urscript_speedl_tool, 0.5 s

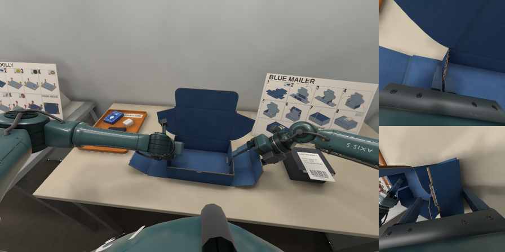R 210 465 324, -58 81 12, 80 59 -9, 95. L -68 493 400, 10 80 59, 99 -1 -17, 2. Base. Camera 534, 0 67 74, 100 0 0

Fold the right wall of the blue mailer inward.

speedl(in_tool([-0.023, -0.117, 0.005, 0.35, 0.25, -0.22]), a=5) # right
rq_move(19) # right
speedl(in_tool([0.000, 0.000, 0.000, 0.00, 0.00, 0.00]), a=5) # left
rq_move(255) # left
set_base([0.000, 0.000, 0.000])
